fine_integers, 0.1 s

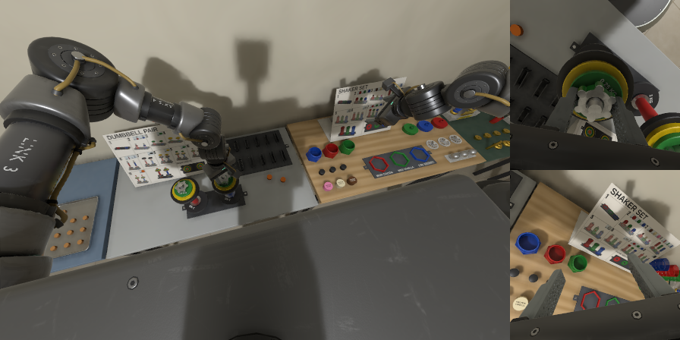R 485 -583 405, 62 -24 -75, 44 -68 59, 84. L 433 34 239, 0 0 -100, -42 91 0, 46. Base. Head -14 62. Camera 113 -16 863, 46 -11 -88, -24 -97 0
48499,-58295,40468,24032,8907,7272,8433,43326,3448,23856,-6717,30680,-9,4585,0,0,0,-2413,10803

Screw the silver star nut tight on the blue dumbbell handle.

48512,-58268,40486,24030,8907,7267,8433,43360,3499,23744,-6717,30680,-4,6085,-9,0,4,-2403,10797
